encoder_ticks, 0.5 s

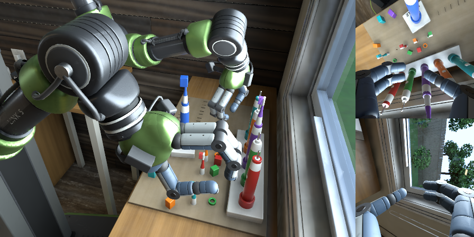R joints 10 -11 141 -1 -105 -3, 501 -299 341, 89 -15 -42, 43 -3 90, 29, tips 0 -24 129, 12 23 131, -12 23 131. L joints -25 18 94 -33 -99 -115, 549 50 199, -7 -8 -99, 65 75 -11, 33, tips 0 26 130, 12 -24 131, -12 -24 130. Torso joints 763. Base. Camera 446 -545 623, -4 80 -60, 100 5 1
2166,1925,3649,2033,854,2016,29,0,-24,129,12,23,131,-12,23,131,1762,2251,3112,1675,918,741,33,0,26,130,12,-24,131,-12,-24,130,763,0,0,2048

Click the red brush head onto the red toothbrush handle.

2166,1926,3648,2033,854,2016,30,0,-24,130,12,23,131,-12,23,131,1694,2186,3007,1681,974,964,33,0,26,129,12,-25,131,-12,-24,130,763,0,0,2048
